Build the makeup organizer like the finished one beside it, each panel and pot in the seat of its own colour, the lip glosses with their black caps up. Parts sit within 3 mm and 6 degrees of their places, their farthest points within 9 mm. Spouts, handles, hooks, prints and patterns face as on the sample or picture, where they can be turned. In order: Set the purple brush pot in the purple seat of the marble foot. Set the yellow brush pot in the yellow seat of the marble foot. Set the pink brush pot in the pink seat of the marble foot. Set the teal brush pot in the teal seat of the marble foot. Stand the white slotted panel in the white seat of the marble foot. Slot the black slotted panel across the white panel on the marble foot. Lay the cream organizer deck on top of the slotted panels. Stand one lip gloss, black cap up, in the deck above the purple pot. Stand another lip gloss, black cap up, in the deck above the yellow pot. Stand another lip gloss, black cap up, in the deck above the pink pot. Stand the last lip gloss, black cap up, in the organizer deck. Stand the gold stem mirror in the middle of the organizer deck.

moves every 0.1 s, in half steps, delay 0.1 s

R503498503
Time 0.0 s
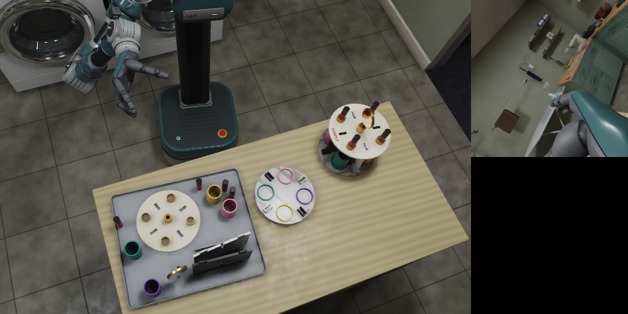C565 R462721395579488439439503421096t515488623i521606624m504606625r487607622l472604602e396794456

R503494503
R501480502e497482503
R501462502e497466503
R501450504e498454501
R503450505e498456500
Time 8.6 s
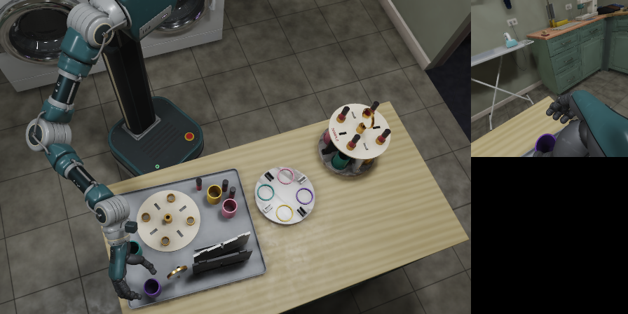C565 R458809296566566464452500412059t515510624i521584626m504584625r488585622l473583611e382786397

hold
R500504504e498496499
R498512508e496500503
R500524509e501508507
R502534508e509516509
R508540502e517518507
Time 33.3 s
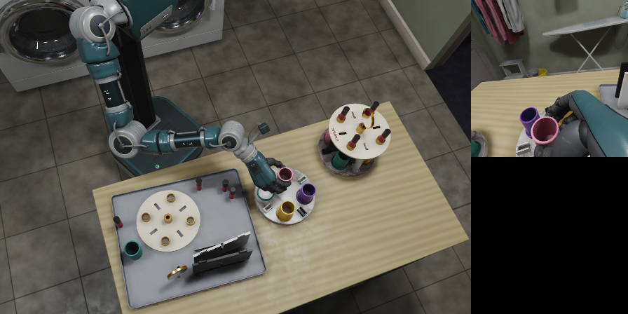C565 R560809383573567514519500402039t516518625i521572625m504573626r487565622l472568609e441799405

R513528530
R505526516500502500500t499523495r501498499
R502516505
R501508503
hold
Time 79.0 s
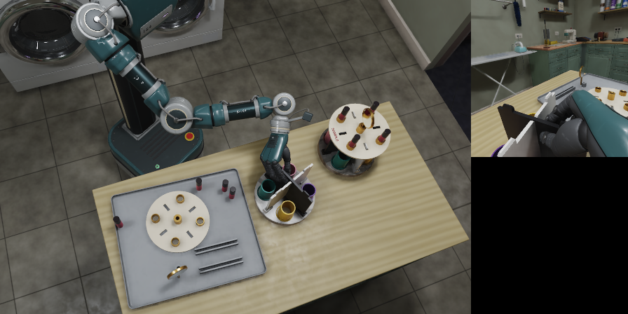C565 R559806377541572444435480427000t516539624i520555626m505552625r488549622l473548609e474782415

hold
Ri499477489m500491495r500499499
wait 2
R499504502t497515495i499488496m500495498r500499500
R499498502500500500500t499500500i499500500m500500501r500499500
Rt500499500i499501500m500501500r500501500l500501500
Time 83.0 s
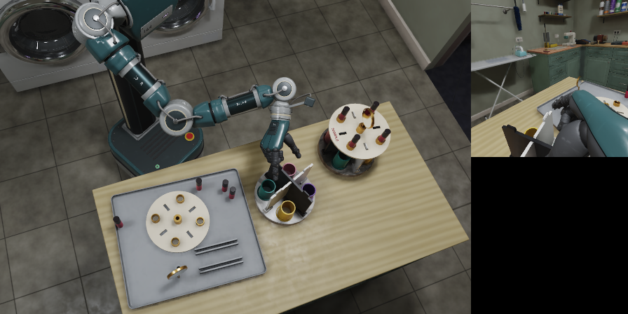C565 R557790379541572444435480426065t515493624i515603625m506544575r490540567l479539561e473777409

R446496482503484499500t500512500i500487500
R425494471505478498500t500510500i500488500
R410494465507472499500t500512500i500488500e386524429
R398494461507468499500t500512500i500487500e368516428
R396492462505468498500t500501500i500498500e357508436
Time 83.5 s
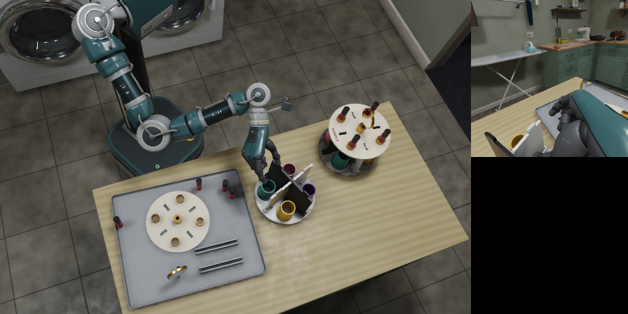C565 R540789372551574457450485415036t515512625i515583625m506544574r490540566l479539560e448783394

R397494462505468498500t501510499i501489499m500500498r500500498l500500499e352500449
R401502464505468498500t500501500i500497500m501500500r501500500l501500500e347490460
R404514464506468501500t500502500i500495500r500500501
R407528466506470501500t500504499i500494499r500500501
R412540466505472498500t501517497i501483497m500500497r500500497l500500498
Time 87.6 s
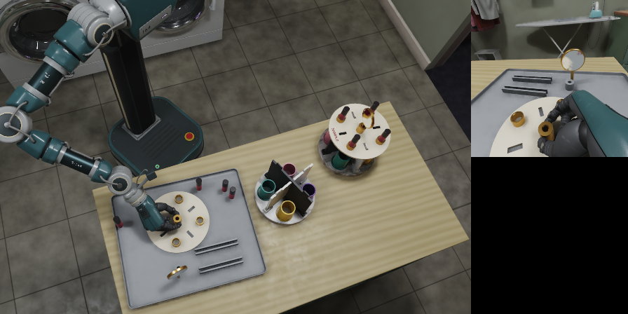C565 R475829348565575515521500402009t515529624i517563626m506544568r491540560l479539554e368758390

Rm500500497r499501497l500501498
hold
R500494504t504523492m500500497l500501499
R498490504
R499478502
R499466502m500501499r500502499l500501499
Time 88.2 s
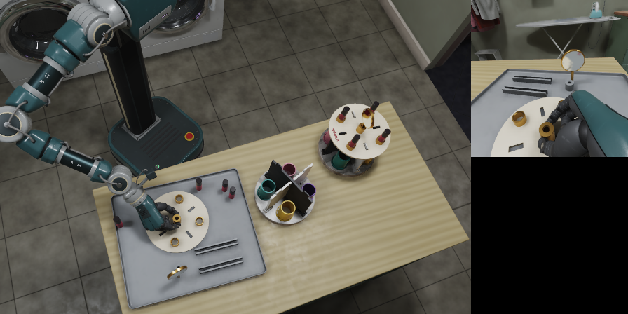C565 R475828348565575515522500402009t515529624i515563625m506544564r490541557l479540552e368757390

R501452503
R500442504
R508434507
R520428509
R541426513502500501500
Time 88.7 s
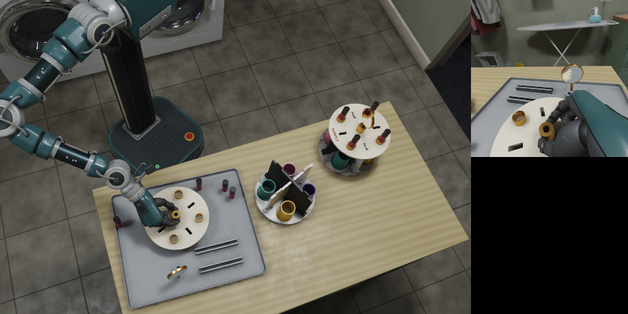C565 R476815348565574514521500402009t515529624i515563625m506545563r490542556l478541551e366748389

R562428520e524514486
R580432525e540538481
R588438527
R591442529
R594444528
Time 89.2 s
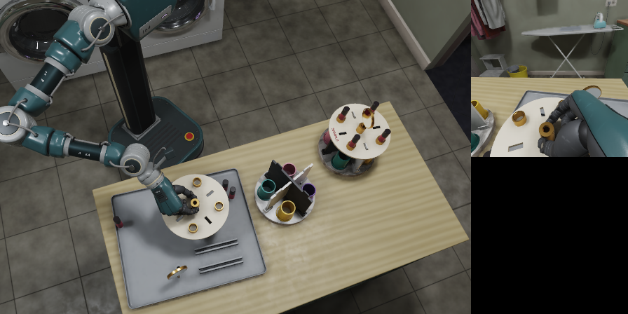C565 R494798353565575515521501402009t515529624i515563625m506545563r490542556l478541551e378759384

R596444529
R596446529
R597450530498502499500
R599458531
R601466532e613516493
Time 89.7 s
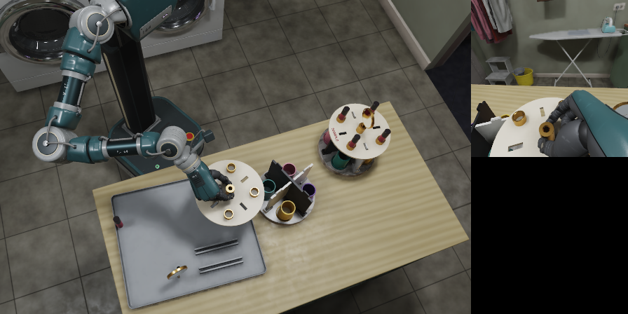C565 R520785360565575514521501402009t515529624i515563625m506545563r490542556l478541551e406770380

R604476531e612508499
R604484531500502500500e612508508
R604490534e612506515
R600494534e603502520
R590502531e590502524
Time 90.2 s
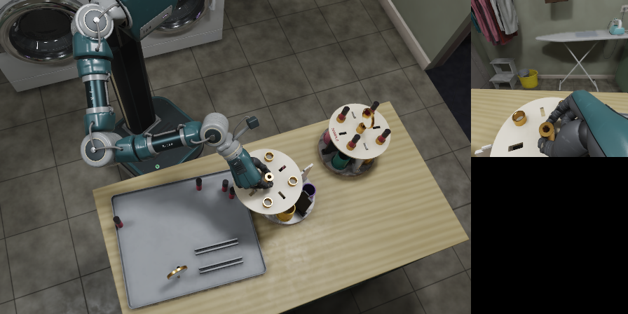C565 R547781367565575514520501402009t515529624i515563625m506545563r490542556l478541551e435772382

R572512523e567504523
R548522517e542506518
R525524509
R508520507
R500512504
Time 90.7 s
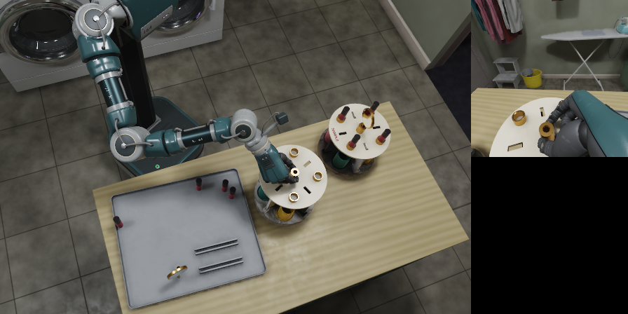C565 R562786371565575514520501402009t515529624i515563625m506545563r490542556l478541551e445773386

hold
hold
hold
hold
R501500503498502499500
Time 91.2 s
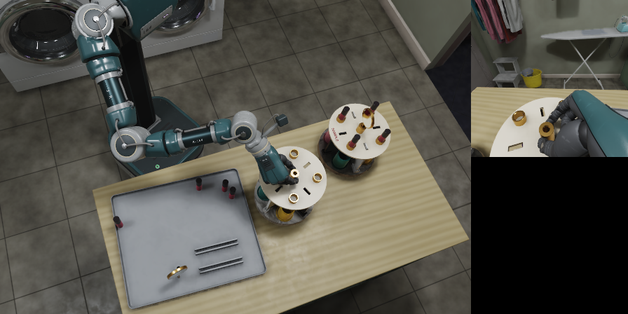C565 R562787372565575514520501402009t515529624i515563625m506545563r490542556l478541551e445774386

R501504503
R502508505
R502508505
R502508505498500499500
R501508503
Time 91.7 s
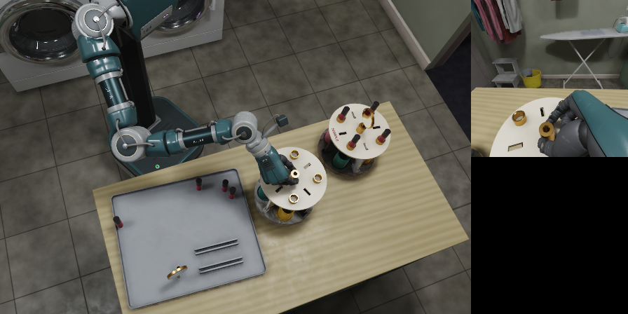C565 R562789372565575513519500402009t515529624i515563625m506545563r490542556l478541551e445775387

R499510502
R499510502
R498510504
R499514502499498502500
R499516502
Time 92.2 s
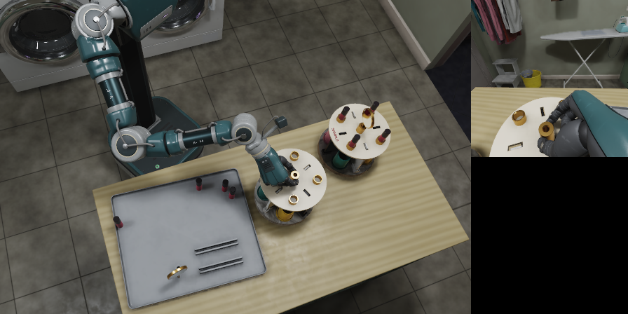C565 R562792372566574512519499402009t516530624i515563625m506545563r490542556l478541551e445776388

R499516502
R501510503
R500514504
R500516504502498501500
hold
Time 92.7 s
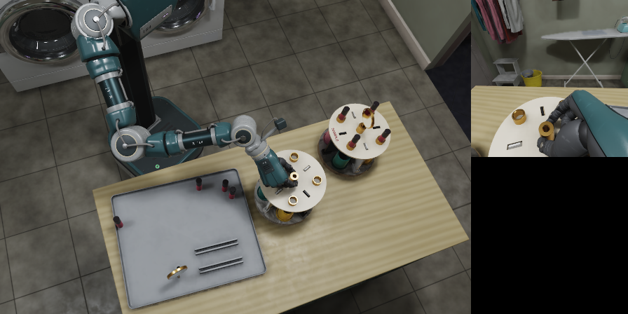C565 R562794372566574512520498402009t517530624i515563625m506545563r490542556l478541551e444777388

Rt501522493
R498512504
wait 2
R500508504t500512497i502488497
R498504504t500501500i500500501
R498500504500500500500t500499500i500501500
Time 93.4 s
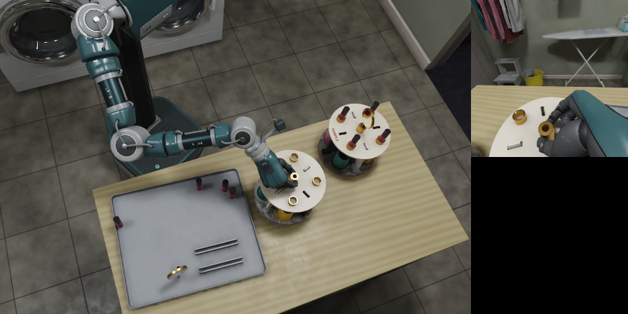C565 R562794372566574513521499402010t517529624i515563625m506545563r490542556l478541551e444777388

R499496502t500499500i500501500
Rt500498499i500502499
Rt500498500i500502500
R500498504t500492500i500508500m500498503r500500503l500500502
Rt499493500i500508500m500499506r500499504l500499503
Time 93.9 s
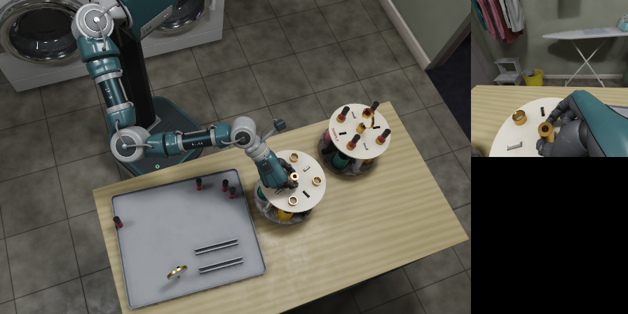C565 R562794371566574513521499402015t517525624i515566625m506545563r490542556l478541551e444777388

Rr500497504l501498506
Rt499498500m500500506r500498505
R498496504t499500500m500500506r500500504l500500503
R498492504r500500504l500500502
R495482502m500500503r500500502l500500502
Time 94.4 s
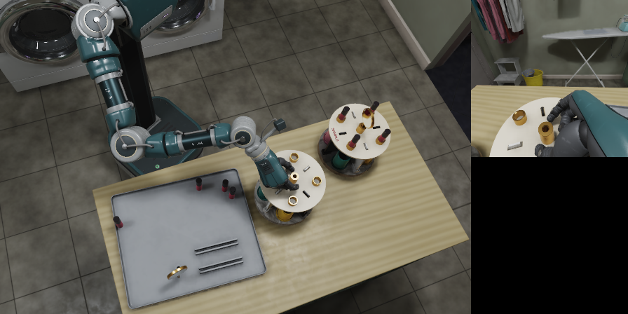C565 R562794372566574513521499402024t515519624i515574625m506544572r490540563l478540557e444777388

R490472501r500500502l501499502e495484488
R478470502500502500500
R464472503501504498500r500500501
R444484506501508498500t500501500i500499500
R423496508499512497500t500506499i500494499
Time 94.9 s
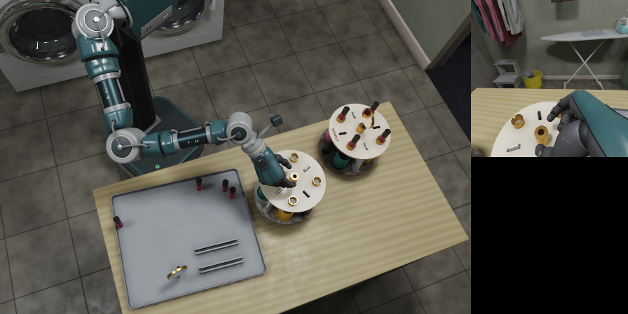C565 R556787371567573512519499402024t515519624i515574625m506543574r490540566l479539559e438776385

R407508511499514497500t500502500i500498500
R399514514500516496500t500504500i500497500e413514493
R397520514502516496500t501511498i501490498m500500498r500500498l500500498
R397526514501516498500t500501500i500498500m500500501r500500501l500500501
R399532514501516498500t501508498i501491498m500500499r500500499l500500499
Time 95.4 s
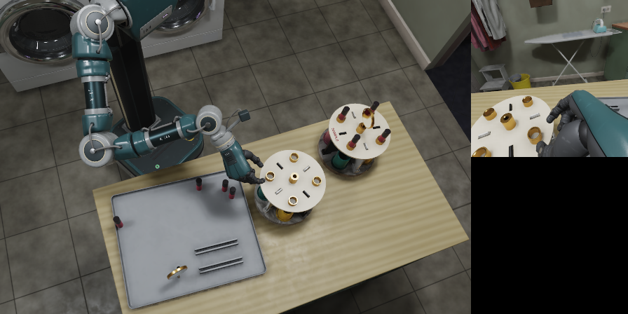C565 R532790374570571503506499400012t516528623i516566624m506543573r490540565l479539559e416780384

R404538514499516497500t499495501i499505501m500500501r500500501l500500501
R406544513499516497500m500500501e407498511
R408550514500516496500e408490514
R408552514502514496500
R409554512501514498500
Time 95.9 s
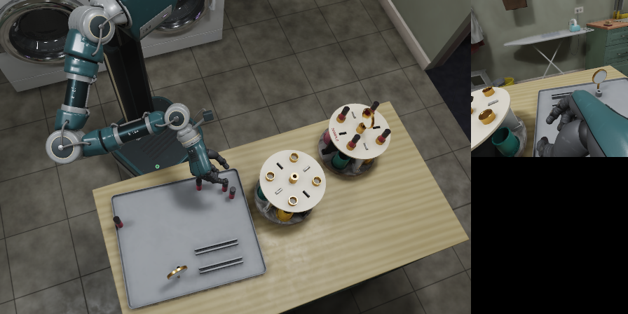C565 R507801376572569493491500400017t515524624i515570625m506543574r490540566l479539559e392779387

R416548511499514497500
R428544511499512497500
R445532509501508498500
R464522508500506500500
R481510506
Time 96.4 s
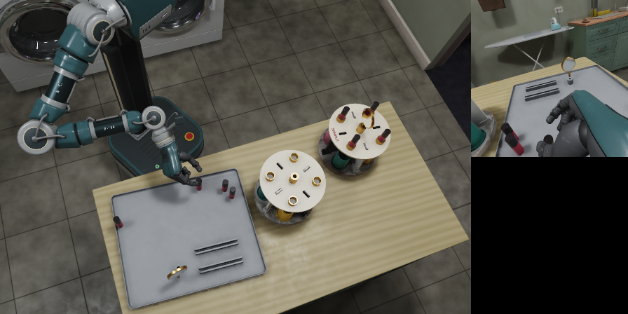C565 R488812378572568487481500402017t515524624i515570625m506543575r490540566l479539559e378775391

R494504503500502500500
hold
hold
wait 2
R501504503
R504508502
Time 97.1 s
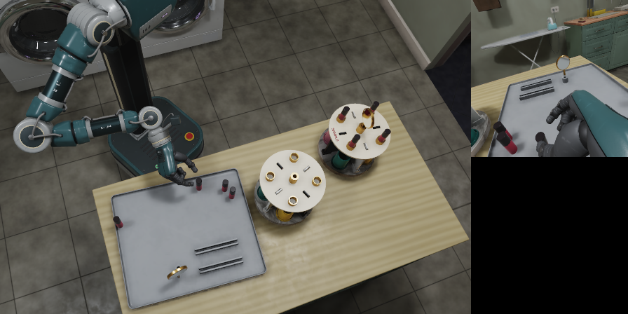C565 R486813378572568486480500402017t515524624i515570625m506543575r490540566l479539559e377775392

R506516501
R509522500
R511526501e509512500
R513526500e511512501
R512524500
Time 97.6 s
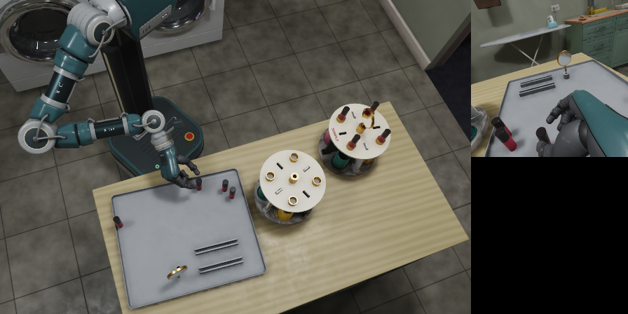C565 R489819378572568486480500402017t515524624i515570625m506543575r490540566l479539559e380779393

R511522501t500503500i500499500
R506516501t500505500i500496500
R504510500
Rt500504500i500496500
R501500503t500503500i500496500
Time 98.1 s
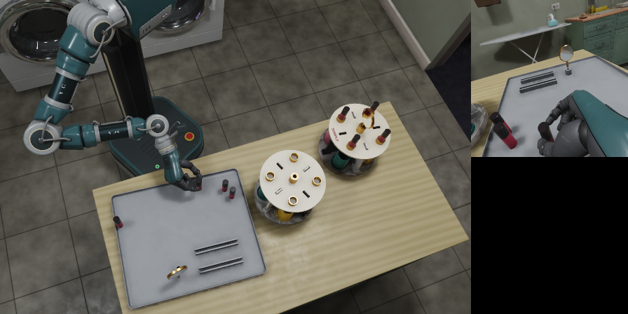C565 R490823377572568486480500402011t515529624i515566625m506543574r490540566l479539559e381781394

Rt500503500i500496500
Rt500503500i500496500
Rt500503500i500496500
Rt500499500i500499500
Rt500505499i500495499m500500499
Rt501510497i502490497m500500497r500500497l500500498
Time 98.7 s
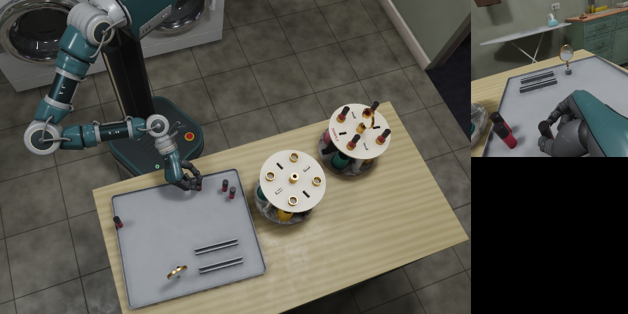C565 R490823377572568486480500402007t515531624i515563626m506543574r490540566l479539559e381781394

Rt501515495i502487495l501500497
R501492503t501513496m500500497r500500497
R501486503t501514496i502487496m500500497r500500497l501501497
R498474504m500500497r500500497
R499462502m500500497l500500498
